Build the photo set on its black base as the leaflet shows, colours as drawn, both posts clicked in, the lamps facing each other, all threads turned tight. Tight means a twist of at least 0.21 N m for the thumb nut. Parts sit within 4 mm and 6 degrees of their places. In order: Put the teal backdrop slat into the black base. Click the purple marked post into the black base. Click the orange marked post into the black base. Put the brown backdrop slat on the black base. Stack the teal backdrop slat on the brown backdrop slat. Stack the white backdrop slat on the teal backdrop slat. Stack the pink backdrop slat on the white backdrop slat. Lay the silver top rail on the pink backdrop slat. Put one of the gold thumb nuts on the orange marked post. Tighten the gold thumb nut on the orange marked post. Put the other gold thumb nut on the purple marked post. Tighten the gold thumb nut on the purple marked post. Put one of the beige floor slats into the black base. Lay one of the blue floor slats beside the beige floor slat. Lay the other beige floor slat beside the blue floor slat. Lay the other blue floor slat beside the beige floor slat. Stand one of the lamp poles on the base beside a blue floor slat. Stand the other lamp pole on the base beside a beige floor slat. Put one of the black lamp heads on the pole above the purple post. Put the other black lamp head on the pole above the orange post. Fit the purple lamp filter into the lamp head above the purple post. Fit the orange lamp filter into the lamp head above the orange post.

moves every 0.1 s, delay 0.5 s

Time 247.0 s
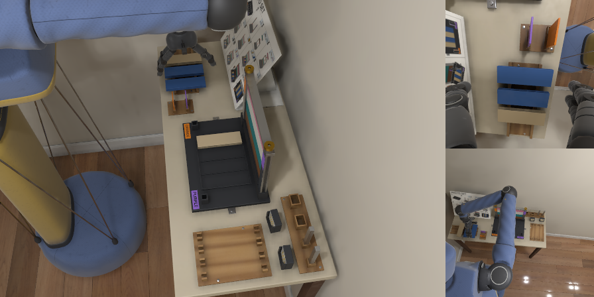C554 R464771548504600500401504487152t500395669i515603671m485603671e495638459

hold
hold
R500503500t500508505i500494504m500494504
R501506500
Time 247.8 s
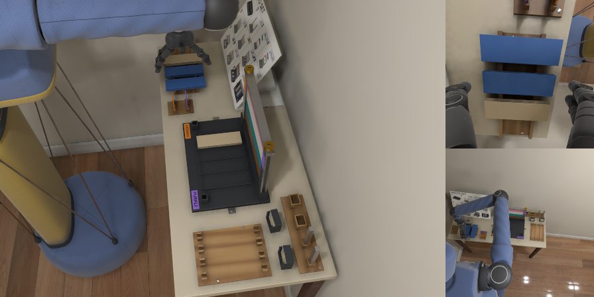C554 R460783561500600500401500487152t500395669i515603671m485603671e492649471

R499502501t500503501i500492501m500492501
Rt500502501i500495501m500495501
Rt500501500m500495500
Rt500507502i500495502m500495502
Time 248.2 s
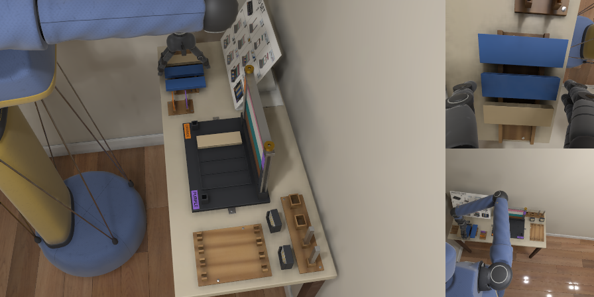C554 R460787561500600499401500487152t500404675i515596675m485596675e492652472

Rt500516505i500487504m500488504
Rt500524508i500481506m500482506
hold
R499498500t500525507i500479504m500479504
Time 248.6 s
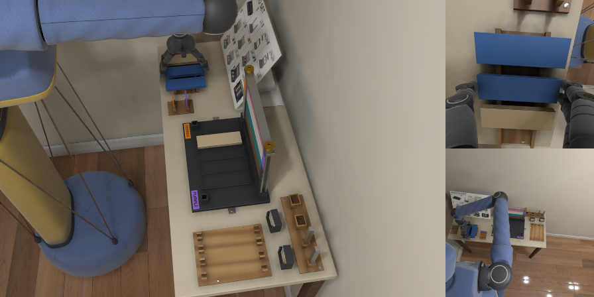C554 R460789561500600499401500487152t500407676i515588678m485588678e491653472

R499497500t500525507
R499492500i500480504m500480504
R500483498i500481504m500481504
R501474493
R504468478e508476476
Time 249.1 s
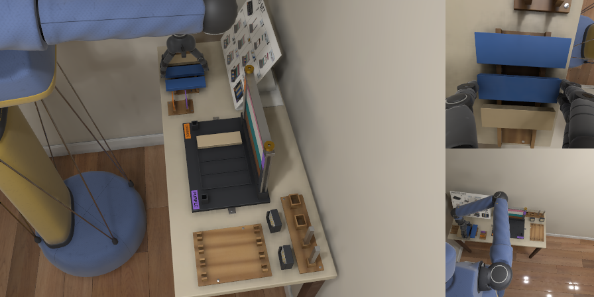C554 R460788561500600499401500487152t500409677i515586679m485586679e491653472

R508466462e510471462
R512473448
R514481441
R515489438
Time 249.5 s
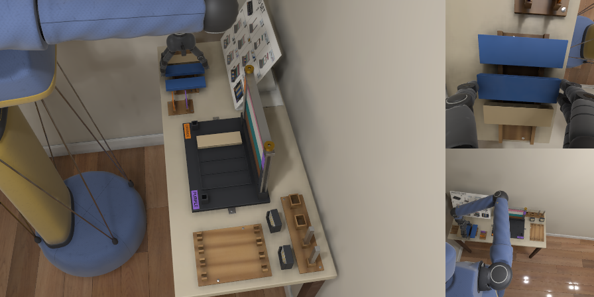C554 R461785560500600500401500487152t500408677i515585678m485585678e492650471

R515492438499499501500
R514496439e499490437
R514499439499500501500e496491437
R515501438e492493435
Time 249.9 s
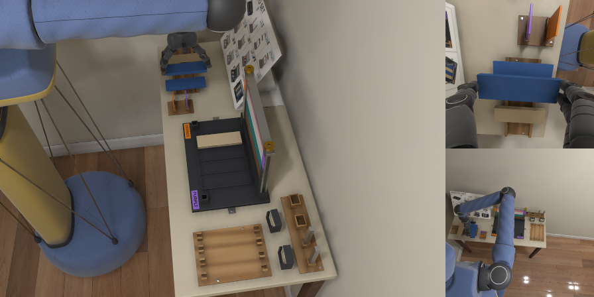C554 R464772545501600500401501487152t500408677i515585678m485585678e496639455

R515503438e489496435
R516505438e485499435
R518507438e482500436
R519510441
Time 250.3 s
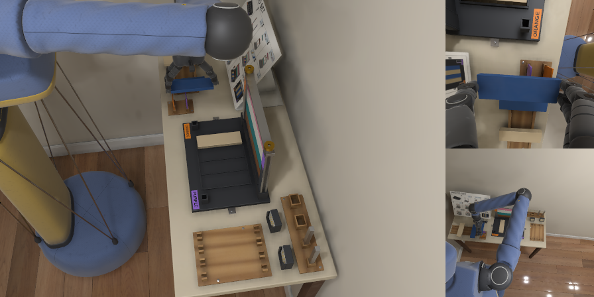C554 R471769518500600500401500486152t500408677i515585678m485585678e497635427

R522511443
R523519448e481506455
R525521457
R521520473
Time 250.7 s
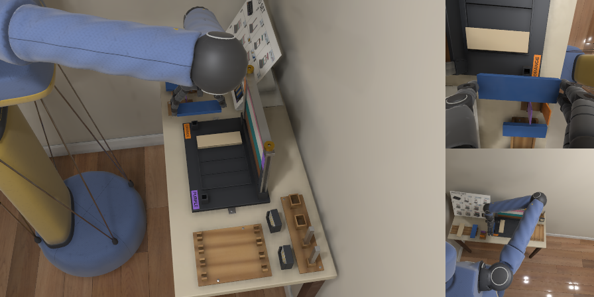C554 R478770490500600500401499487152t500408677i515585678m485585678e492632398

R515517488
R507509497
R501502500
R499498501
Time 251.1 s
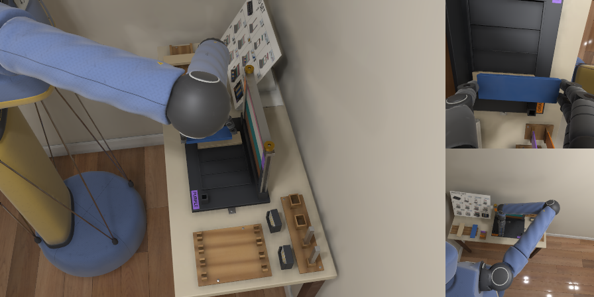C554 R486776468499600500401499487152t500408677i515585678m485585678e484634375

hold
hold
hold
hold
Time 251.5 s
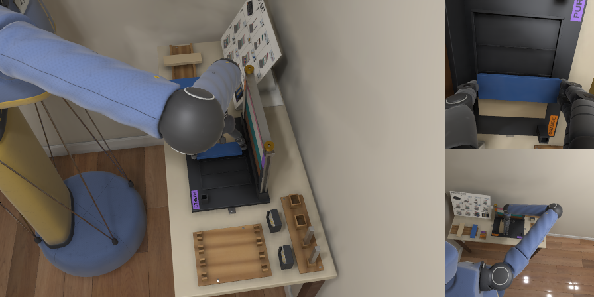C554 R494785457499600499401498487152t500408677i515585678m485585678e481637371

R499498502
hold
hold
hold
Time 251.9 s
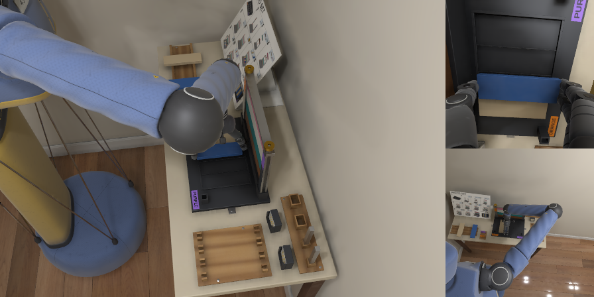C554 R494785457499600499401499487152t500408677i515585678m485585678e481637370

R498499501
R498500501
R498501501
R498502501
R498502501
R499502501
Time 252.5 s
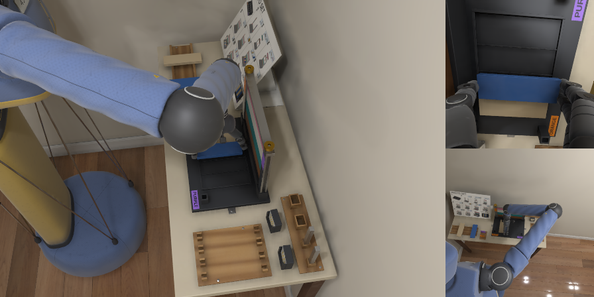C554 R494785458499600499401499487152t500408677i515585678m485585678e481637371

R499502500
R498502500
R498501501
R499500501
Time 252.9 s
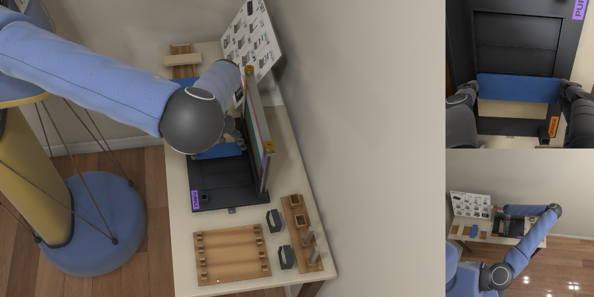C554 R494786458499600499401499487152t500408677i515585678m485585678e482638371

hold
hold
R498499501t500518506i500486504m500485504
Rt500506502i500495501m500495501
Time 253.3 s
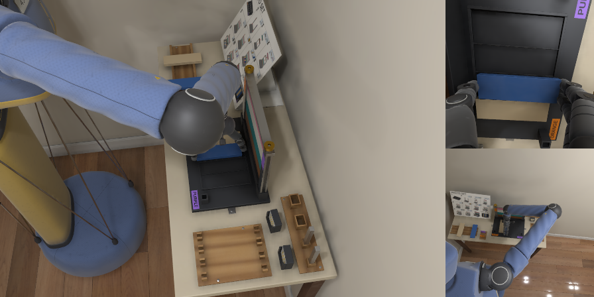C554 R494787458499600499401499487152t500408677i515585678m485585678e482639371

Rt500499500i500501500m500501500
Rt500498499i500502500m500502500
R498497501500499499500t500497499i500503501m500503501
R498496501500499497500t500497498i500503500m500503500
R498492500501500491500t500498499i500504499m500504499
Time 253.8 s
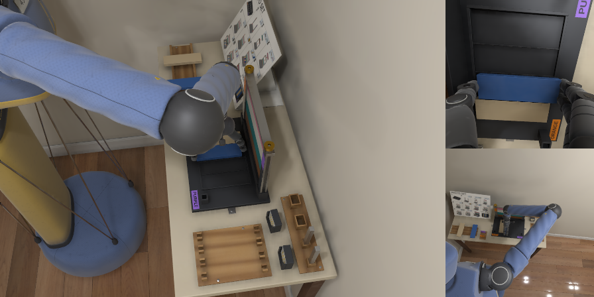C554 R494787458499600499401499487152t500408677i515585678m485585678e482639371

R497488500502501486500t500501500
R496486500502500485500t500502501e489505479
R498488500502500486500e487512479
R503492501501500490500e491511486
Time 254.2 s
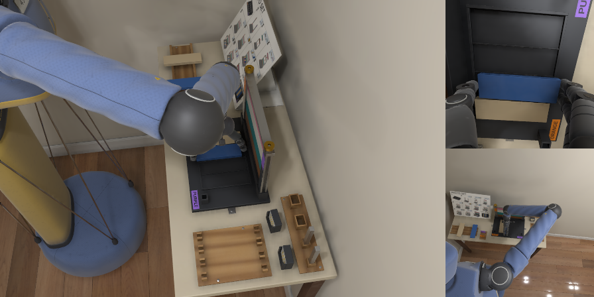C554 R494787458500600499401500487152t500406676i515588678m485588678e481639371

R507495502501500495500
R505498503
R502499502
hold
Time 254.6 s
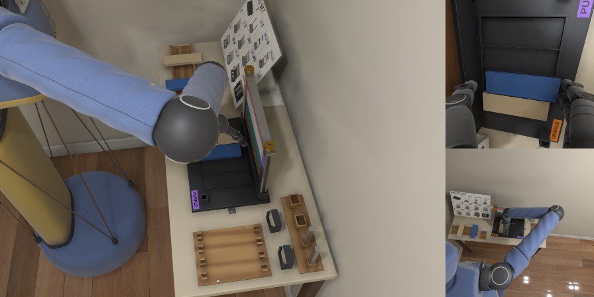C554 R494783458517599502402517487152t500405675i515592677m485592677e478639366

hold
hold
hold
R494489500499500499500t500492495i500508495m500508495
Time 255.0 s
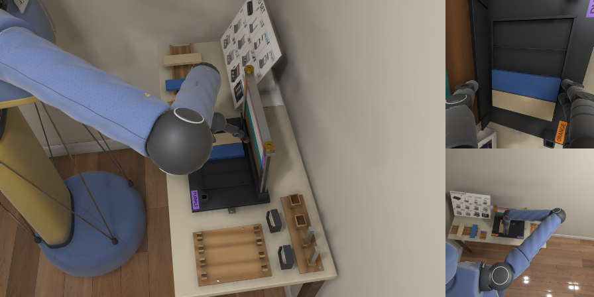C554 R496781458526597503404526487152t500406675i515592677m485592677e476642362

R489478500t500490494i500511494m500511494
R483471506
R480469516i500505497m500505497
R477471534500501502500e519483531
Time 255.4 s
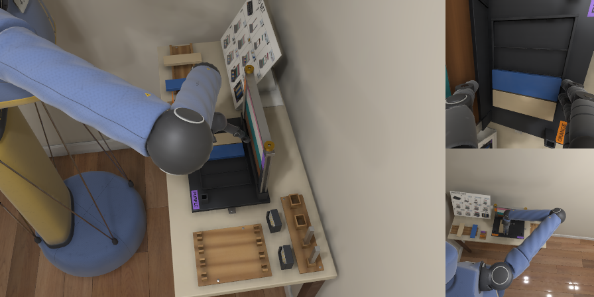C554 R496781458526597503404526487152t500406675i515592677m485592677e476642362

R477477550499501503500e529487553
R478485560498500504500e531492567
R479491564499500504500e528497569
R480495564499500504500e524500570
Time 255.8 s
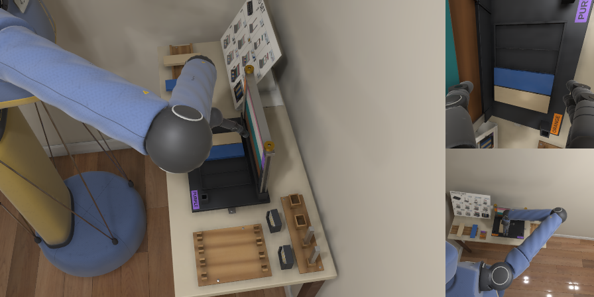C554 R492774459527596503405527487152t500397670i515601672m485601672e476638362

R481497562499500504500e519502568
R482500562499500504500e515506566
R482503562499499505500e510510562
R482503564500499505500e506512559
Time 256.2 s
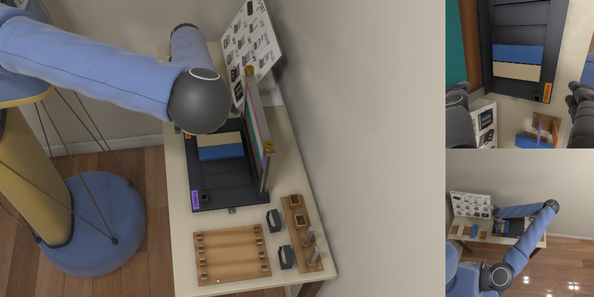C554 R484765474525597503404525488152t500396669i515603671m485602671e487633383

R483503562500500504500e503509558
R483504562500500504500
R483505563500500504500
R483505563500500504500
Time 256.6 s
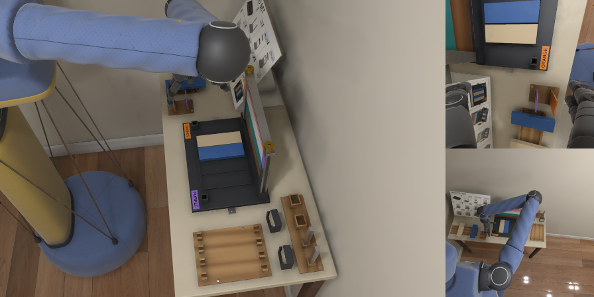C554 R476764504518598501402518487152t500396669i515603671m485603671e496633414

R483508563500500504500e492514554
R484511562500500504500e489514554
R485514560500500503500
R486520555501500502500
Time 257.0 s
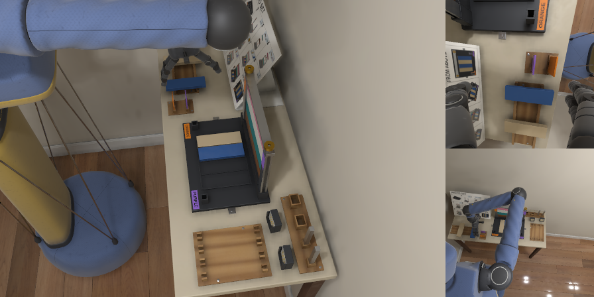C554 R470765528512599500402512487152t500396669i515603671m485603671e497637442

R488525546501500502500
R493525529
R496522514501500500500
R499512503501500500500
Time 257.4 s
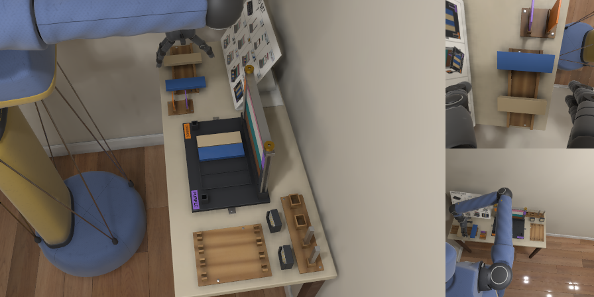C554 R462770558504600499401504487152t500396669i515603671m485603671e494643468

hold
R499499500
hold
hold
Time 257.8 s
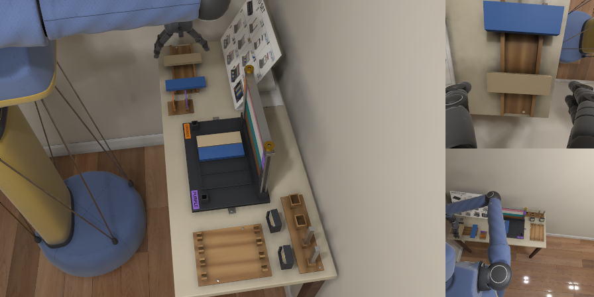C554 R457780578500600498401500487152t500396669i515603671m485603671e487653486

hold
hold
R499500499
hold
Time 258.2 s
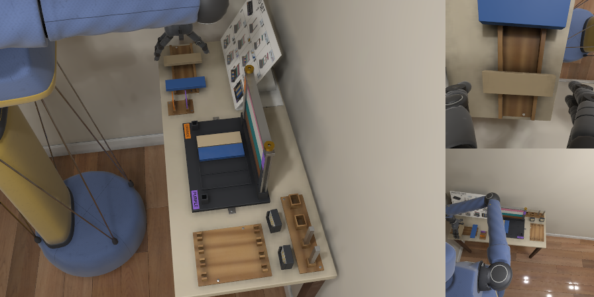C554 R457783579500600499401500487152t500396669i515603671m485603671e486655486

hold
hold
R500502500t500508505i500494504m500495504
R501505500
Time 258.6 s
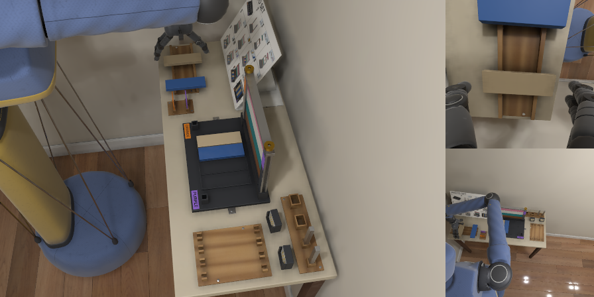C554 R457783579500600499401500487152t500396669i515603671m485603671e486656486

R501508500i500494504m500494504
R500509500t500505503i500494504m500492505
R499508500t500504502i500494503m500492504
R499505500i500493503m500492503
Rt500503501i500492501m500492501
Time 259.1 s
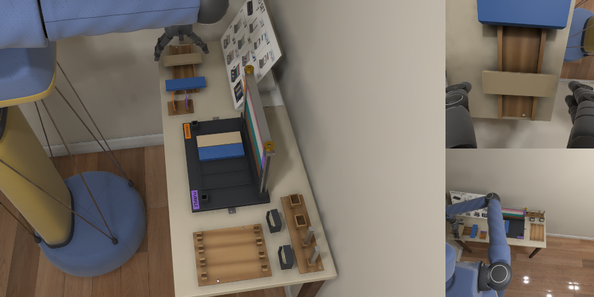C554 R457784579500600499401500487152t500397670i515602671m485602671e486656486

R498500500t500502501i500495501m500497500
Rt500499499i500495500m500502500
Rt500504501i500497501m500497501
R499499500t500513505i500490504m500489504
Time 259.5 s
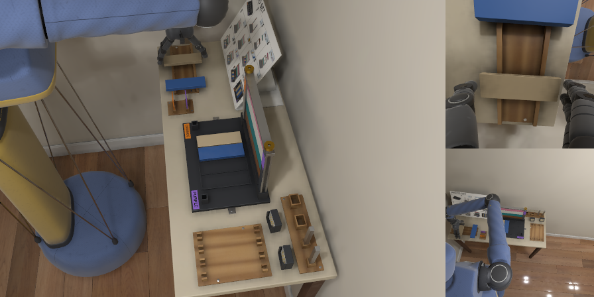C554 R458788579500600499401500487152t500405675i515594676m485594677e486658486

Rt500523507i500484505m500481505
Rt500524508i500481506m500482505
Rt500525508i500480505m500480504
R499497500i500480504
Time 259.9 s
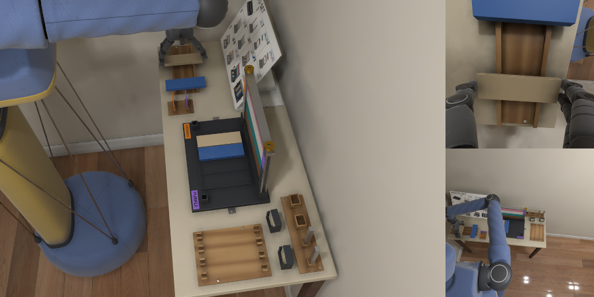C554 R458789579500600499401500487152t500406675i515587678m485590678e486659486

R499492500
R500483497m500482504e504487496
R501474491
R506469475
R511469458
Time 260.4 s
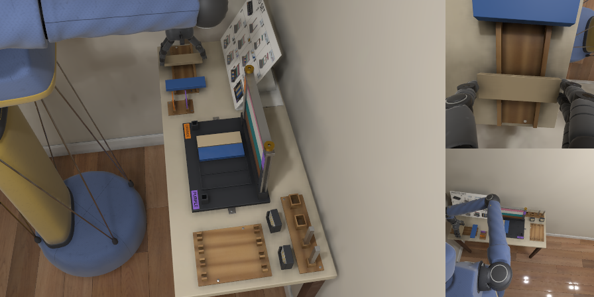C554 R458789579500600499401500487152t500409677i515586679m485586679e486659486

R514474445
R514482439
R515487436e512486439
R514491436e509486438
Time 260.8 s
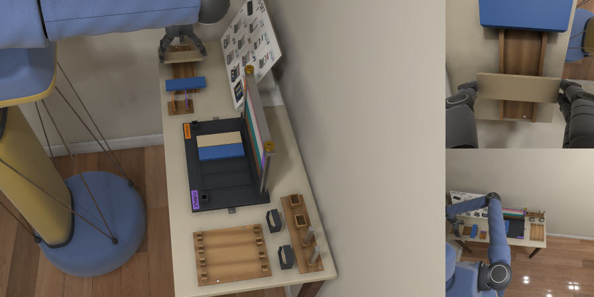C554 R458782577500600499401500487152t500408677i515585678m485585679e488654484

R513494438e506489436
R513495436499500501500
R512497435
R512499436499500501500
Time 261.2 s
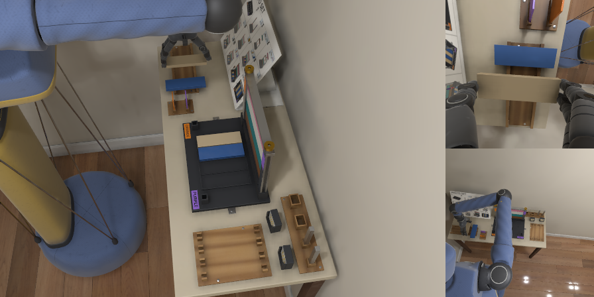C554 R464771555501600500401501487152t500408677i515585678m485585679e495646462

R512500436e491495434
R512500437e488493436
R512502437e484496435
R512504437e481499434
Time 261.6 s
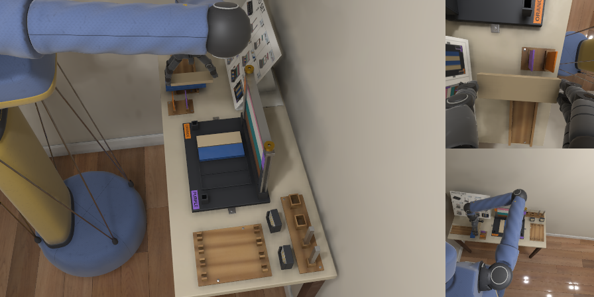C554 R469769531501600500401501487152t500408677i515585678m485585679e497640433

R515504437
R515508437e474500438
R519507438499500500500e473497443
R520512442e473502448
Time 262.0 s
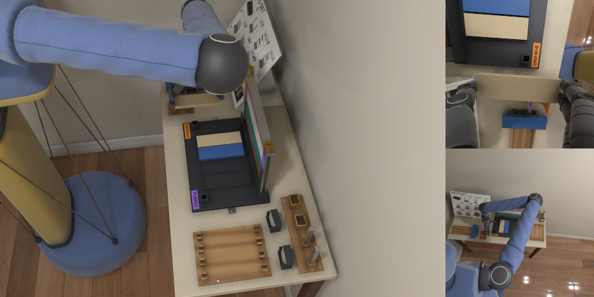C554 R475769499500600500401500487152t500408677i515585678m485585679e494638404

R522519448
R524520457e480508468
R521520472e490508486
R516517488e497507495
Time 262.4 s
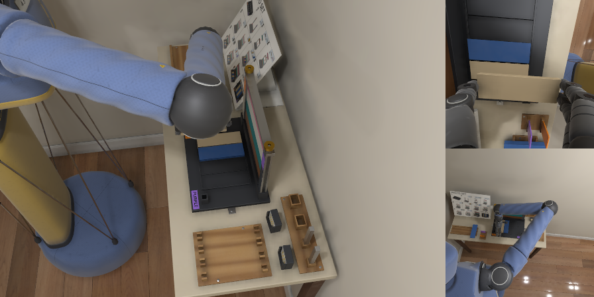C554 R482772470499600500401499487152t500408677i515585678m485585679e484637376

R508509497e500506501
Re499503499
R499498501
hold
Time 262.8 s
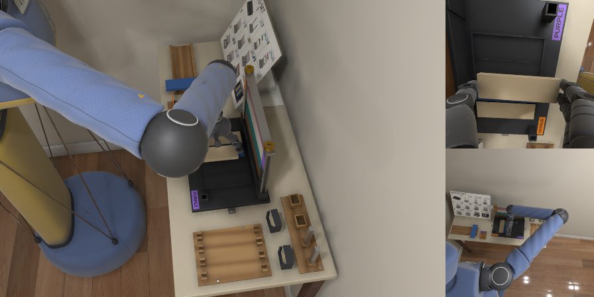C554 R492779447498600499401498487152t500408677i515585678m485585679e474639358

R498499501
R497499502500500499500
R496500504500499499500
R497501503
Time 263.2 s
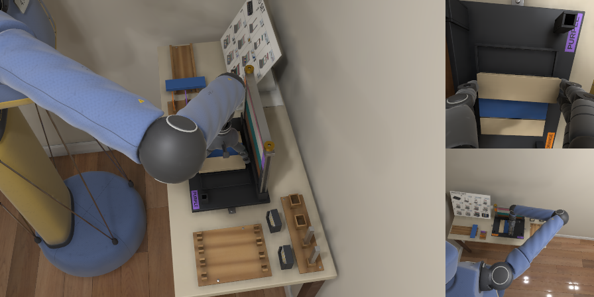C554 R496784444499600499401498487152t500408677i515585678m485585679e473641357

R498502502
R499502501
R499502500
R499502500
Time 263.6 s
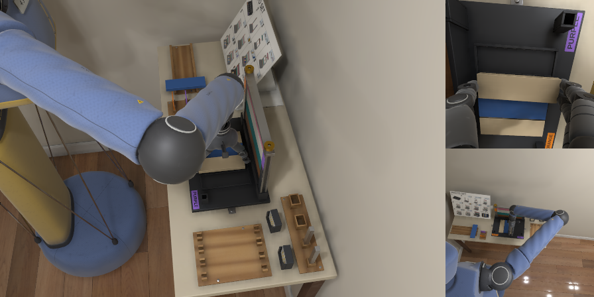C554 R496785444500600499401499487152t500408677i515585678m485585679e473641357

R498502501
hold
R499499501
hold
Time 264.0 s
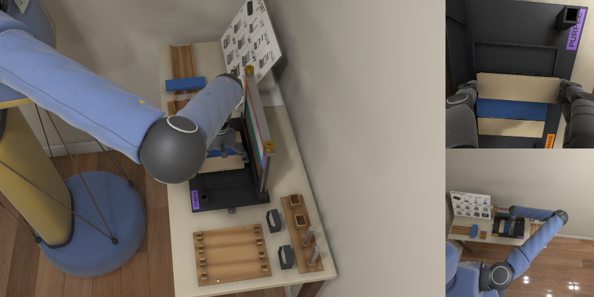C554 R496786445500600499401500486152t500408677i515585678m485585679e474642358

hold
R498499500t500512505i500491503m500491503
Rt500499500i500500501m500500501
Rt500499499i500502500m500502500
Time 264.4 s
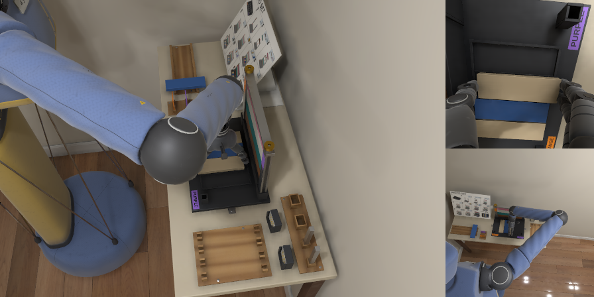C554 R495787445500600499401500486152t500408677i515585678m485585679e474643358

Rt500498498i500502500m500502500
R499497501501500499500t500498498i500502500m500502500
R499495501501500496500
R497491500501500491500t500499500i500504499m500503499
R496487500502500486500t500501501m500503499e487497482
R496486500502500484500e486498481
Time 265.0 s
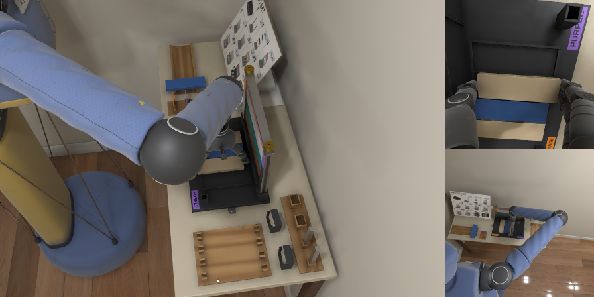C554 R495787444500600499401500486152t500406676i515587678m485587679e473643358

R499488501502500486500m500502499e487502484
R503492502501500491500e492503490
R507496502501500495500e495501494
R506498502
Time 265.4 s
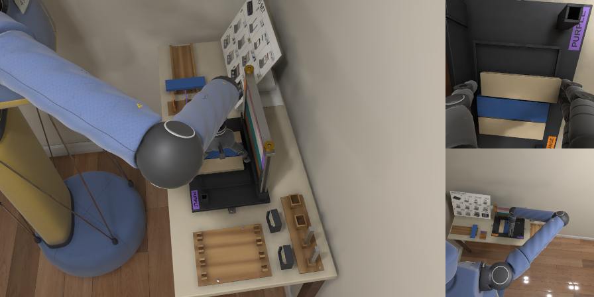C554 R495786444506600500401506486152t500404674i515590678m485589678e471643355

R503499502
hold
hold
hold
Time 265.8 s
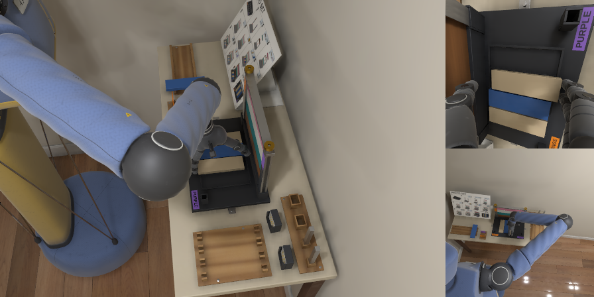C554 R496781444525597502404526486152t500406675i515592677m485592677e467642349

hold
hold
R493488500499500500500t500493495i500507495m500508495
R487477501t500490494i500511493m500510494
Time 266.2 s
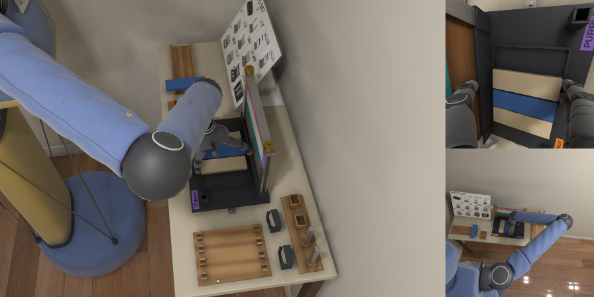C554 R498781445527596503405527486152t500406675i515593677m485593677e467642349

R481470509i500510494
R477469520499500501500i500505497m500505497e511485513
R475473539499500503500e526484536
R475480555499500505500
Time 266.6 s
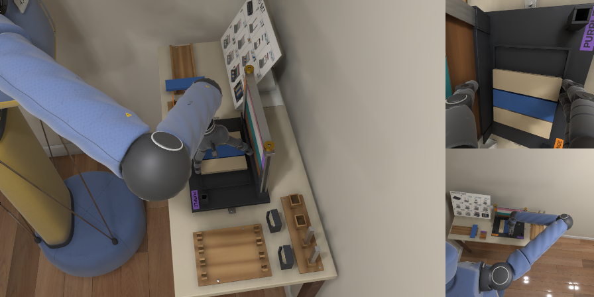C554 R498781445527596503405527486152t500406675i515593677m485593677e467642349

R477487563498500505500
R478492564498500505500e537497571
R478496565499501506500e532499571
R479498564499501506500e526503569
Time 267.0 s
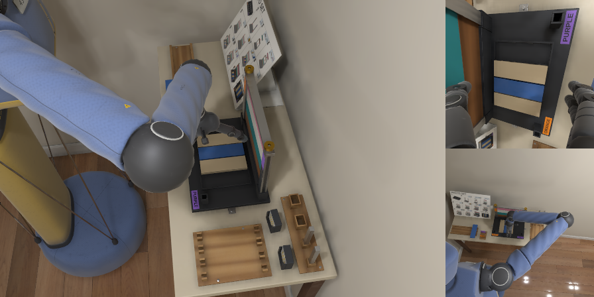C554 R490769450526596503405527486152t500396669i515602671m485602671e469636351

R480500564499500506500e521507567
R479504566500499506500e516509566
R481506565500500505500
R482507565500500505500
